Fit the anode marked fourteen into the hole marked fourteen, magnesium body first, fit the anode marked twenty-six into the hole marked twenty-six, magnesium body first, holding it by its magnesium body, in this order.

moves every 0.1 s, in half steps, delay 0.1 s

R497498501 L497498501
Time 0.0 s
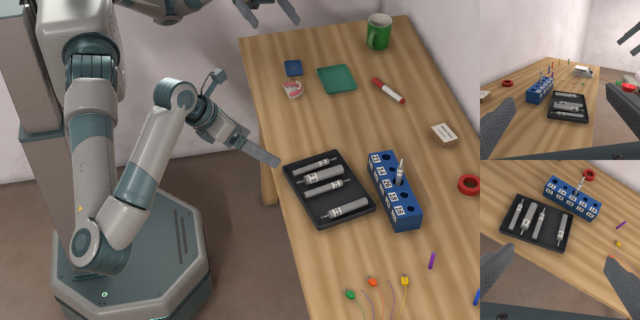C546 R496766518562576518546482413128e412766454 L512775652539510409413473459128e422816742

Re505502503
Re513514505
Re522524509
Re529532513
Re533534515
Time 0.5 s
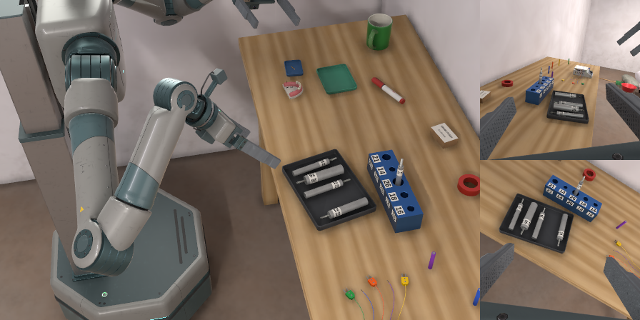C546 R496766518562577518546483413128e415769455 L512775652539510409413473459128e422816742

Re536536518
Re539538520
Re541538521
Re545540523
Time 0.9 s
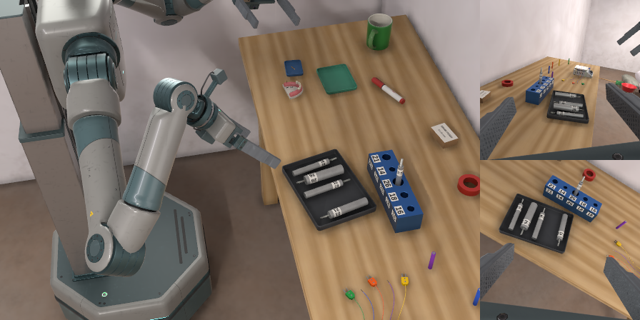C546 R496766518562577518546483413128e420775458 L512775652539510409413473459128e421816742

Re537532519
hold
hold
hold
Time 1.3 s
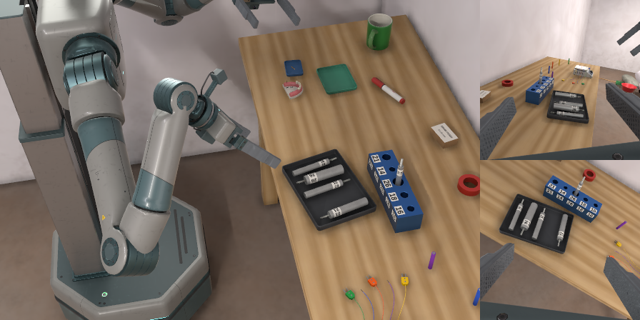C546 R496766518562576518546483413128e425780461 L513775652539510409413473459128e422816742

hold
R501498503500502500460
R523502507502506501460e495472488
R548506516502510501460e500448482
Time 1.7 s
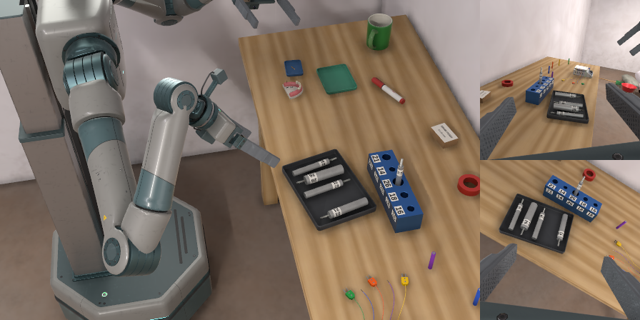C546 R497766518562577517546483413090e425779461 L512775652539510409413473459128e422816742

R568508521504512502460e506426479
R579510525504514500460e512412477
R584508525506516501500e516396477
R580508523504516500500e519394480
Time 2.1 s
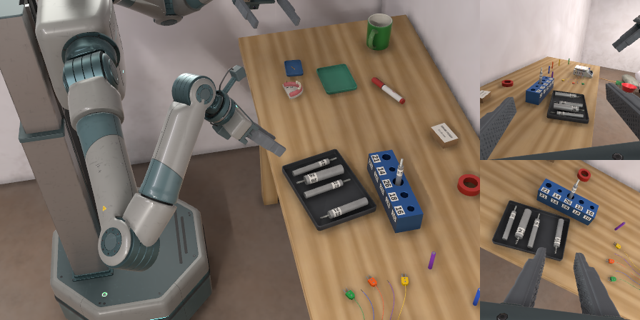C546 R508768522562577514540485409040e426766457 L512775652539510409413473459128e422816742

R570506518504514500500e523410489
R560506515504514500500e532450498
R554506514505512498500e552498517
R553506516505512498500e568532530
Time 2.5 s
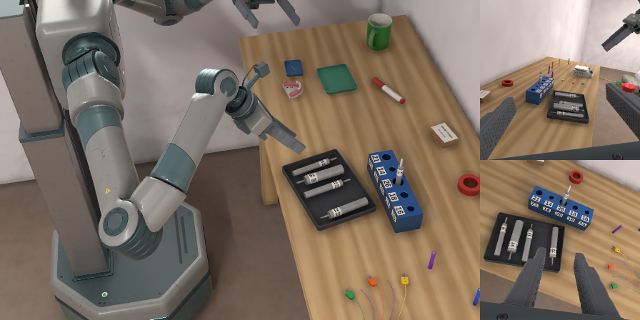C546 R519769524562578511533487406040e431755456 L512775652539510409413473459128e422816742

R553506516504510500500
R566510520504512500500
R595518529506518501500
R627528538506524501500
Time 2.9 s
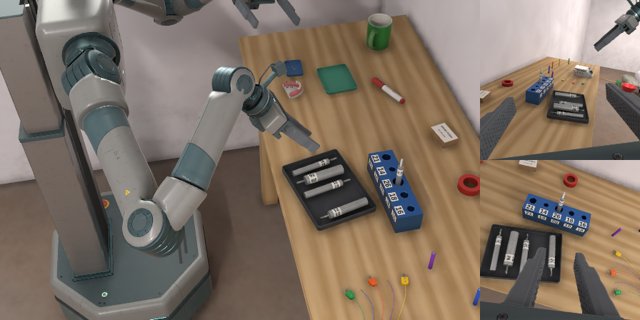C546 R529771527563577509527490404040e443763463 L512775652539510409413473459128e421816742

R646538543507530504500
R653548544507530504500
R651558543507530504500
R645570541506530501500
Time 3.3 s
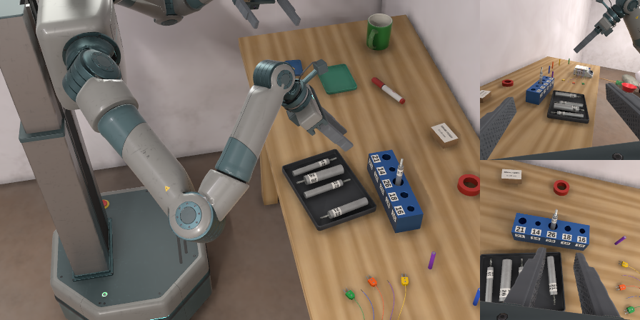C546 R552779533561579504512495401040e464773479 L513775652539510409413473459128e421816742

R642580539506528501500
R630588535506526501500
R613586529504522500500
R586578521503516499500
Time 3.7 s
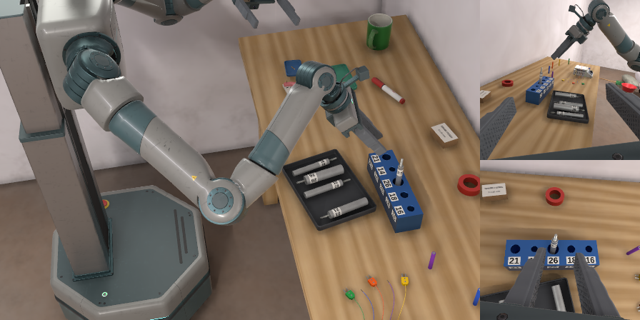C546 R573792539559580498498499400040e476780494 L512775652539510409413473459128e421816742

R557562511502510496500
R531544505
hold
hold
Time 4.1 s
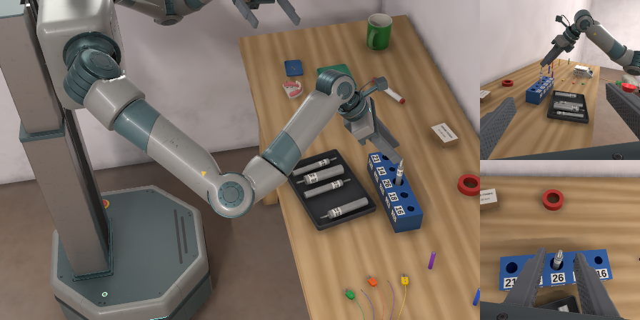C546 R580800540560580496494500400040e478783499 L512775652539510409413473459128e421816742

hold
R499500502500500500500
hold
R497498501
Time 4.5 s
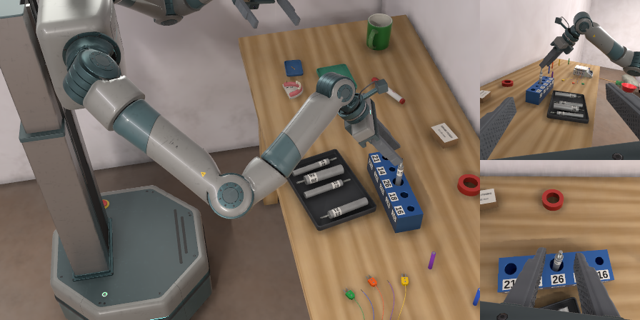C546 R581801541560580496494500400040e477783499 L512775652539510409413473459128e421816742

R498502499
R501510498
R507528499
R514548498502502501500
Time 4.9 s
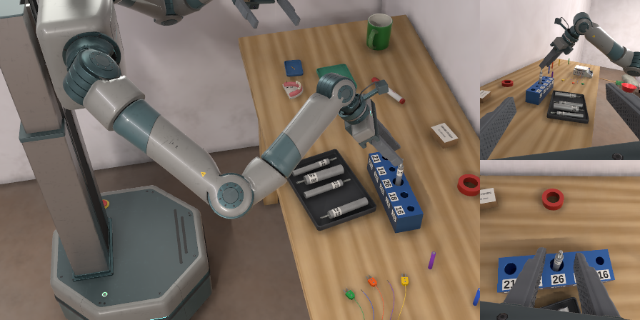C546 R581802540560580496494500400040e477784499 L512775652539510409413473459128e421816742

R521566499
R523574498
R521572498500500500500
R517560497
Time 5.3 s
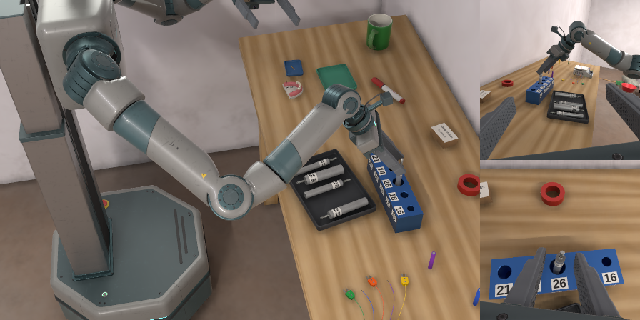C546 R585813540559580496493500400040e476788501 L512775652539510409413473459128e421816742

R513544500
R509532500
R504522500
hold
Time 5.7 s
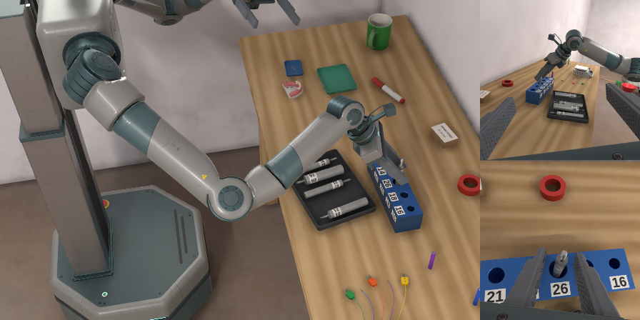C546 R587819540559580496493500400040e476790502 L512775652539510409413473459128e421816742

hold
hold
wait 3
R497494501
hold
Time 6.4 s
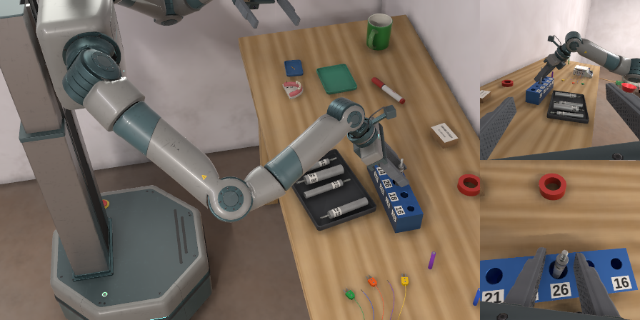C546 R587820540560580496493500400040e476790502 L512775652539510409413473459128e421816742

hold
hold
hold
R498498499500500500460
hold
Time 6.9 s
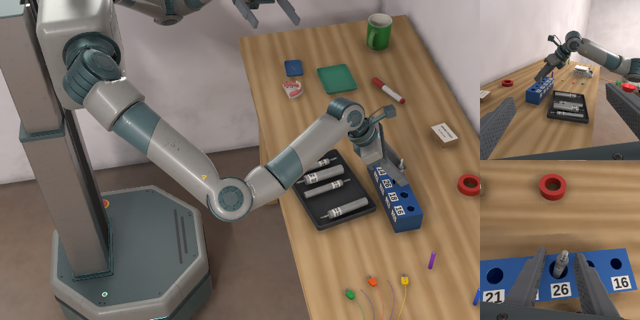C546 R587820540560580496493500400036e476790502 L512775652539510409413473459128e421816742

hold
hold
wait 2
R497488501
R497476501
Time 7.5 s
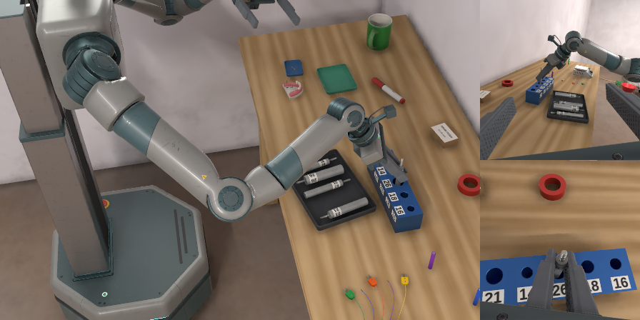C546 R587820540559580496493500400013e476790502 L512775652539510409413473459128e421816742

R497454501
R497438501
R497422501
R497416505
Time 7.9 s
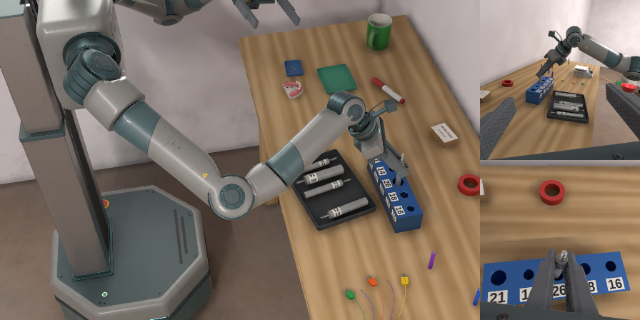C546 R587812540560580496493500400013e478787502 L512775652539510409413473459128e421816742

R494430524
R490452546
R487478561e520506535
R488494559
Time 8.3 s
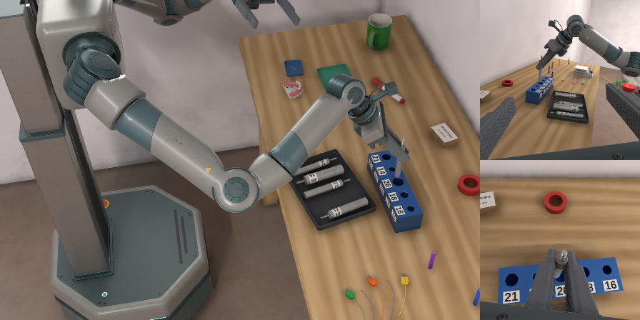C546 R586804545560580496493500400013e481784504 L512775652539510409413473459128e421816742

R491504545498498499500
R493510530
hold
R495502509501500498500
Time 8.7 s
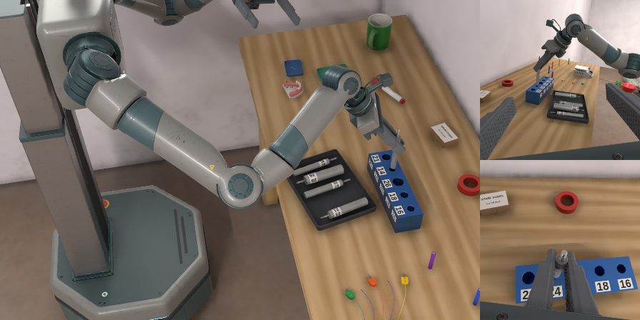C546 R585805551560580496494499400013e482785507 L512775652539510409413473459128e421816742

hold
R497498501
hold
hold
R500504500
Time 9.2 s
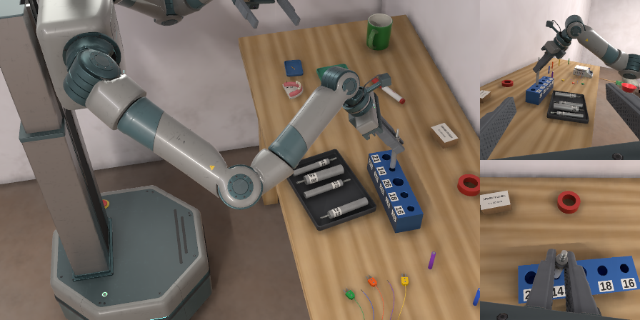C546 R585805551560580496494500400013e482786507 L512775652539510409413473459128e421816742

R500512500499500502500
R500522500
R500530500
R498542499
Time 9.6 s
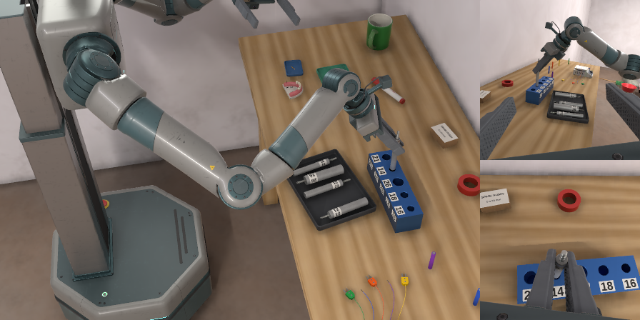C546 R585808551559580496494500400013e482787508 L512775652539510409413473459128e421816742

R498552499
R498556499
R498552499
R497542501
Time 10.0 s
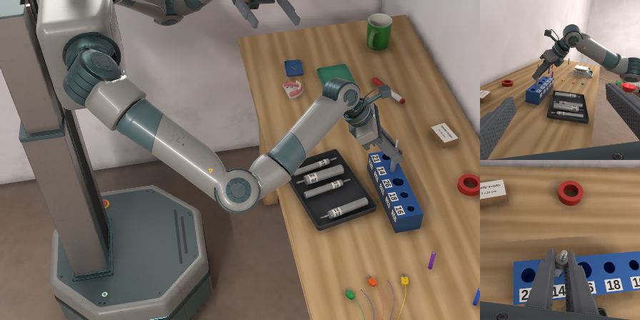C546 R585816551559580496494500400013e480790508 L512775652539510409413473459128e421816742

R497532501
R497518501
hold
hold
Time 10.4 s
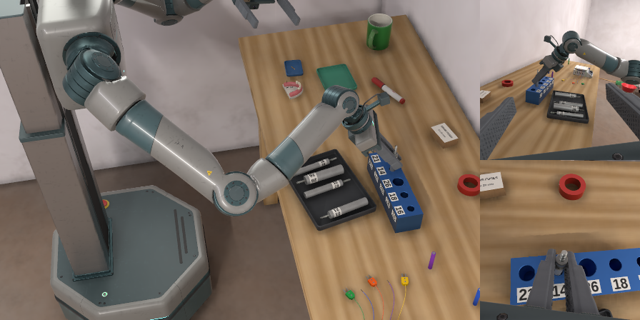C546 R585820551560580496494500400013e478792508 L512775652539510409413473459128e421816742

hold
R498504499500500500522
hold
hold
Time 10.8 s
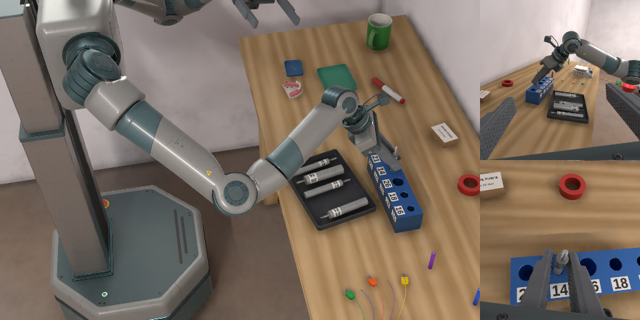C546 R585821551560580496494500400035e478792508 L512775652539510409413473459128e421816742

hold
R496494500
R488490501
R477482502
R453468503
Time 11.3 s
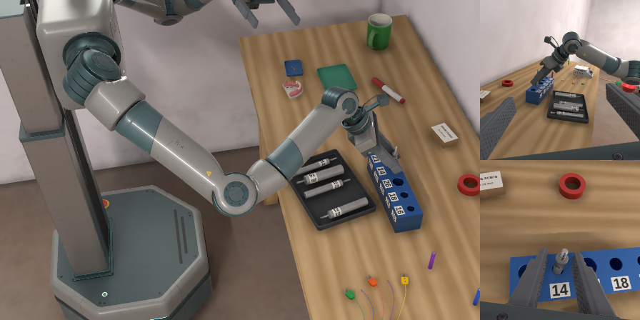C546 R585820551560580496494500400035e478792507 L512775652539510409413473459128e421816742

R428458504
R395458507502494501500
R368466509501488503500
R346486511500478504500
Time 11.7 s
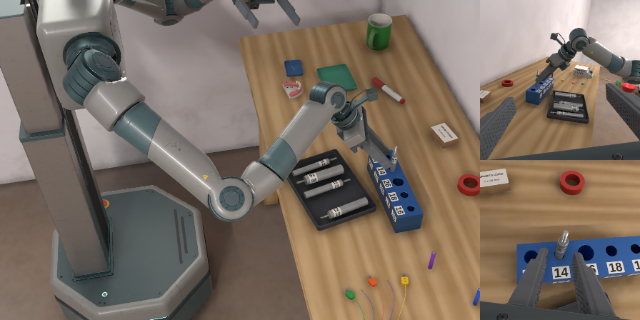C546 R574815552560580497495500400035e473792500 L512775652539510409413473460128e421816742

R337502516499468506500
R334520516499458506500
R338532518499454506500
R359544518499454506500
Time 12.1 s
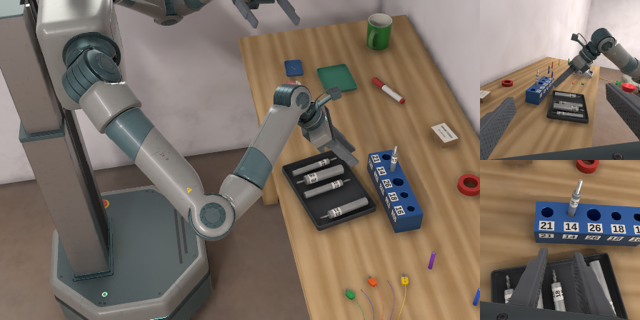C546 R550815554559581506511499401035e460793486 L512775652539510409413473460128e421816742

R384552517501460507500
R423552515499472506500
R454546510500482504500
R478530507
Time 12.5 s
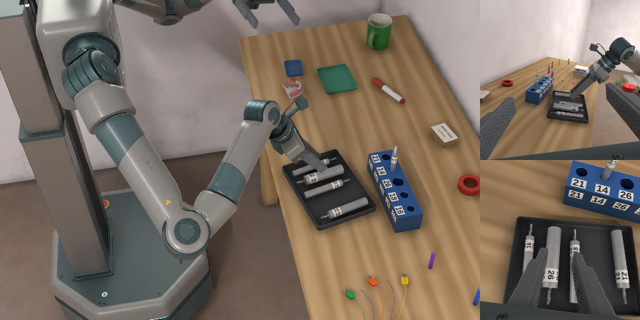C546 R533822556554582517531499405035e449792478 L512775652539510409413473459128e421816742

hold
R495504502
hold
hold
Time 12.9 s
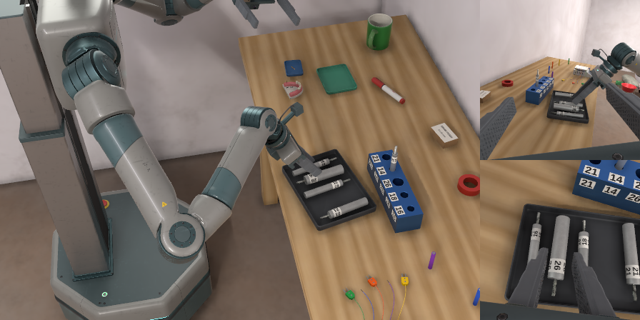C546 R531826557553583518533500406035e448793478 L512775652539510409413473459128e422816742

hold
R501508503
R503518504
R507534504
R511542505
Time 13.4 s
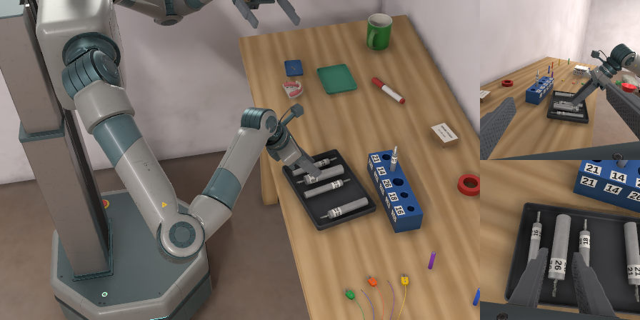C546 R532828557553583518533500406035e448794478 L512775652539510409413473459128e422816742

R512544504
R509540505
R505532503
R504522502
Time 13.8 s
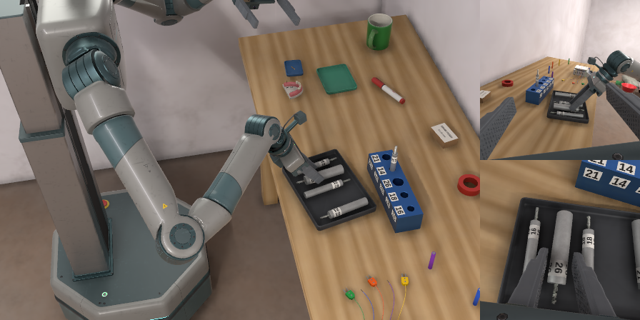C546 R534835558553583518533500406035e447797480 L512775652539510409413473459128e421816742

R502514501
hold
hold
hold
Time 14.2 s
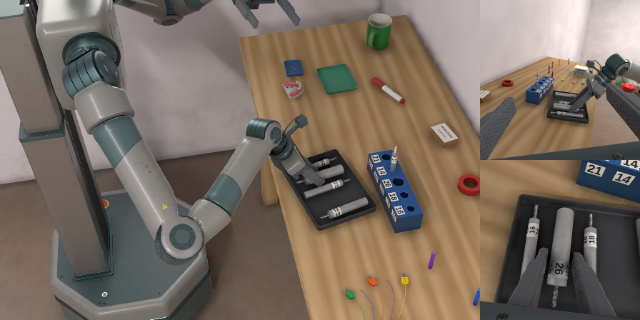C546 R534837558553583518533500406035e446798480 L512775652539510409413473459128e421816742

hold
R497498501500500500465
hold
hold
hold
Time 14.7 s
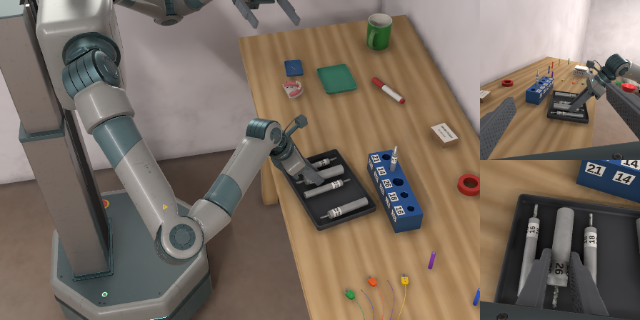C546 R534837558553583518533500406026e446798480 L512775652539510409413473459128e421816742

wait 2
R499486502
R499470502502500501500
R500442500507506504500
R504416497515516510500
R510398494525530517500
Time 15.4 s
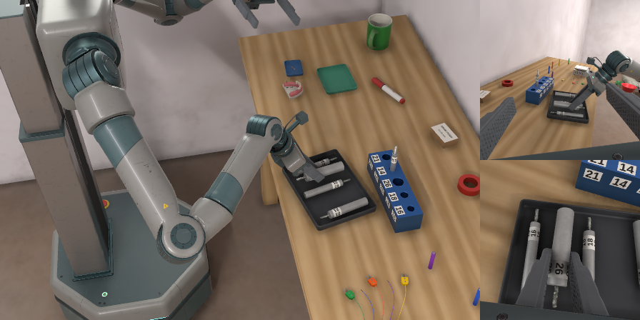C546 R534830558552583519531503405027e448796480 L512775652539510409413473459128e421816742

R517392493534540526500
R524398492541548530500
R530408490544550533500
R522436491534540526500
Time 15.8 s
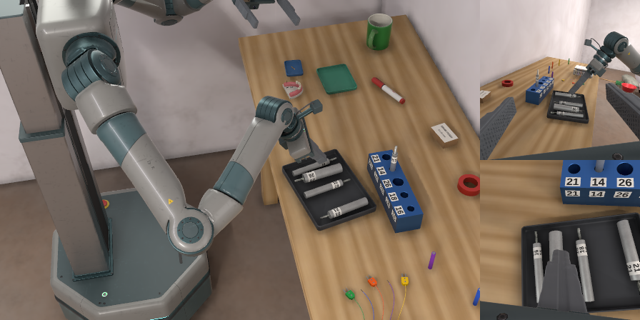C546 R538815556545586525506525403000e456792483 L512775652539510409413473459128e421816742

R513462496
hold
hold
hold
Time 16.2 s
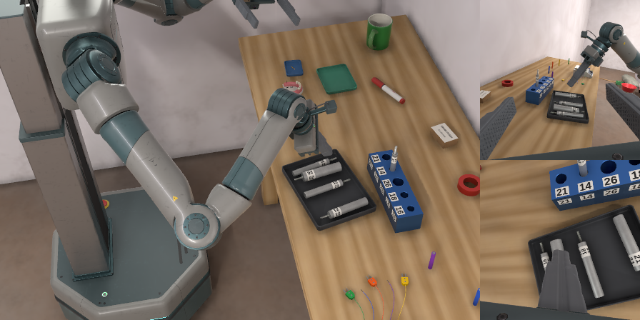C546 R540810556541587528494533406000e458791484 L512775652539510409413473459128e421816742

R497500501498498499534
R489508503492492494500
R478516507484482487500
R463530510474470480500
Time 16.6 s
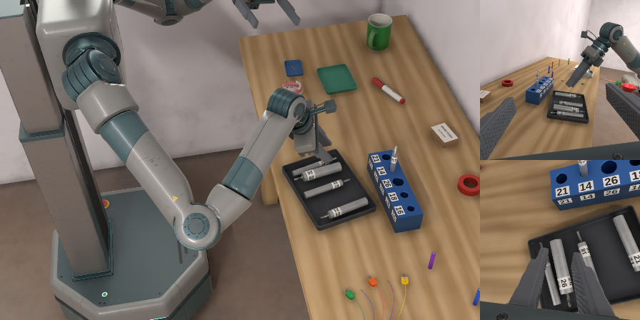C546 R539811556542587527498530405034e458791484 L512775652539510409413473459128e421816742

R453540512466462474500
R452554516461458471500
R456562516461458471500
R468558515469466477500
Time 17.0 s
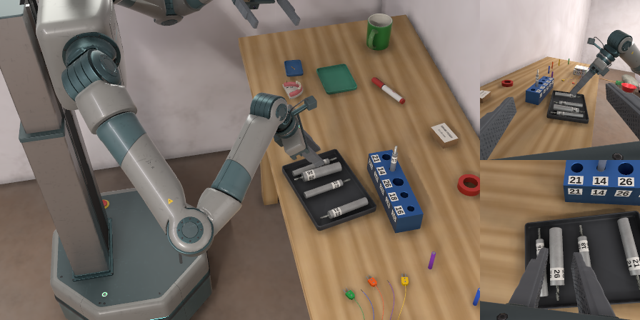C546 R532819558550585520521511403034e452793481 L512775652539510409413473459128e421816742

R480548512479476485500
R489530508
R495516504
hold
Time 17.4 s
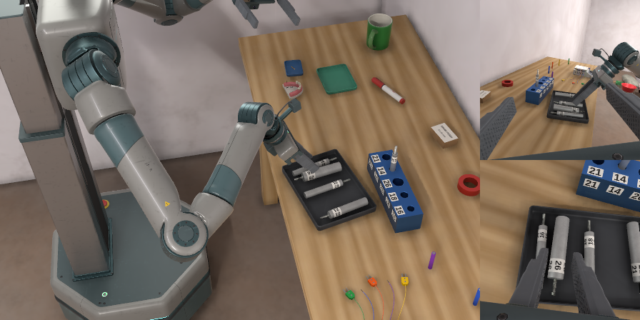C546 R530825560553583517531500405034e449795480 L512775652539510409413473459128e422816742

hold
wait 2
R502510501
R504522502
R507532504
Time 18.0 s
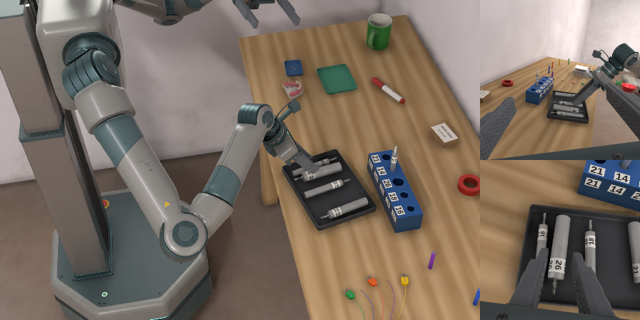C546 R530826560553583518531500405034e449795480 L512775652539510409413473459128e422816742

R507532504
R505526503
R504520500
R502512496
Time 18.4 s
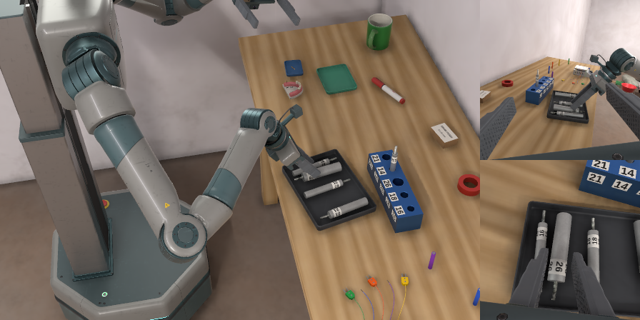C546 R531831560553583518531500405034e448798481 L512775652539510409413473459128e421816742

R503506495
R503502490
R504500488
R502498487
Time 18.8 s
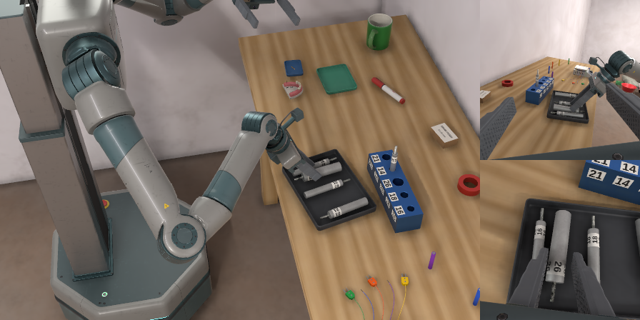C546 R532833559553583518531500405034e447797481 L512775652539510409413473459128e421816742

R501498489
hold
hold
hold
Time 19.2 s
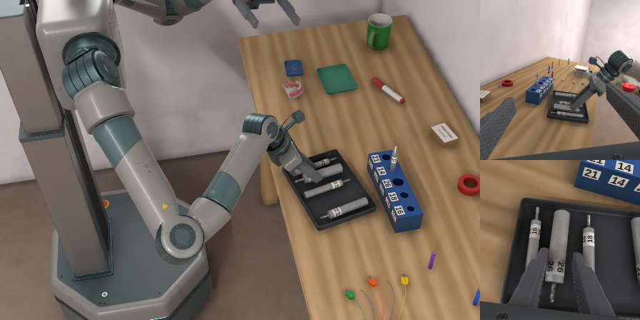C546 R532833558553583517531500405034e447797480 L512775652539510409413473459128e421816742

R498498499
hold
hold
hold
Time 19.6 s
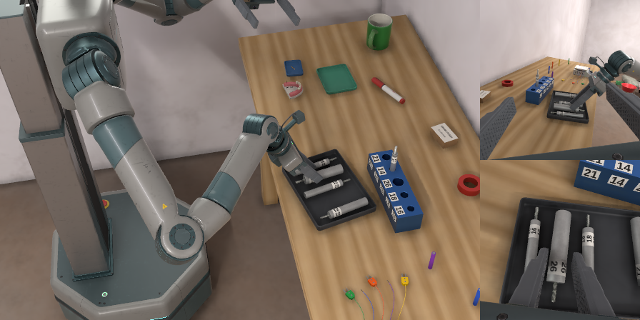C546 R533833557553583518531500405034e447797480 L512775652539510409413473459128e421816742

hold
R501502503500498500500
R502508505
R502514505
R503516504500498500500
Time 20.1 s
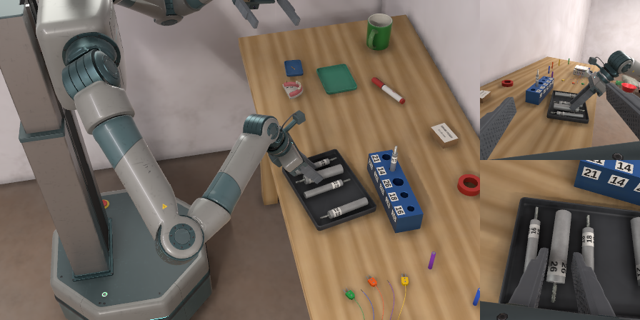C546 R533834558553583518532500405034e447797480 L512775652539510409413473459128e422816742

R504516502
R502512501
R502508501
hold
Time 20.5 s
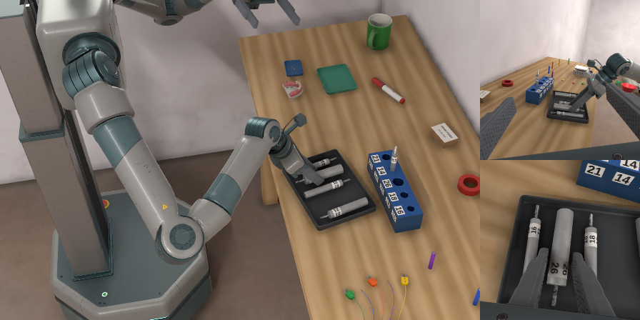C546 R533836558553583518533500405034e446798481 L512775652539510409413473459128e422816742

hold
hold
hold
R497498501500500500466
hold
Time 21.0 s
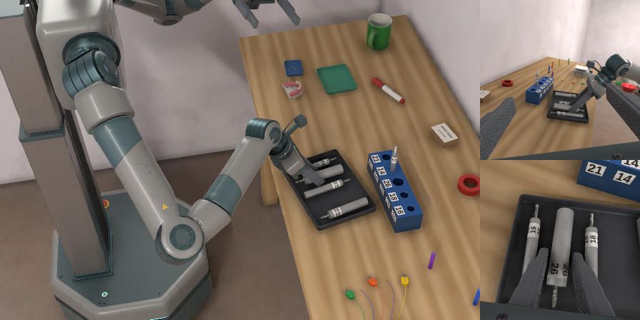C546 R534837558553583518533500405034e446798481 L512775652539510409413473459128e421816742

hold
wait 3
R497486501
R498470499
R500442500505508503500
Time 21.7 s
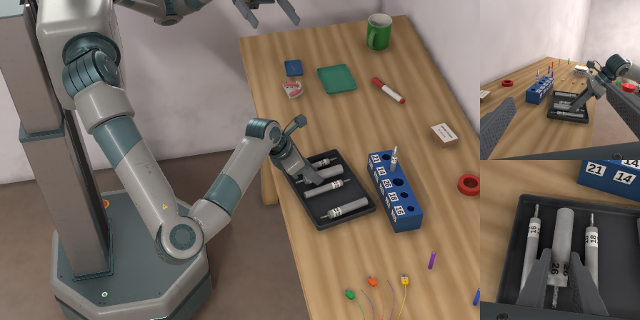C546 R533836558553583518533500405025e447798481 L512775652539510409413473459128e421816742

R503418499513516509500
R508400497525530517500
R517392493535540524500
R525396490541548530500
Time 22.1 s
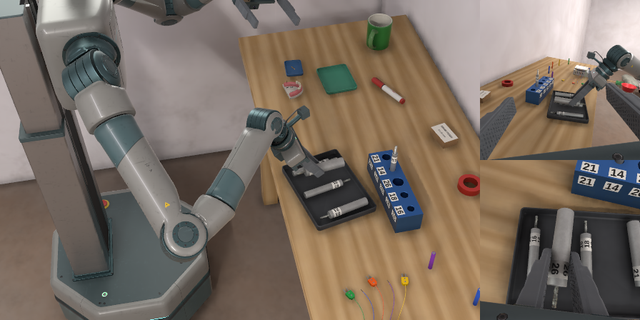C546 R534825558550584520523509403025e452794482 L512775652539510409413473459128e421816742

R531406489544552532500
R532418490546552533500
R535430489546554533500
R538440488546554533500
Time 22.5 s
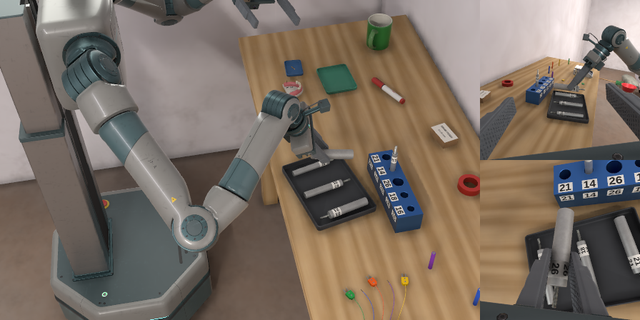C546 R539811556541587528493533406025e459792485 L512775652539510409413473459128e421816742

R539450489545554534500
R540460487544554532500
R542470488544554532500
R543480486544554532500
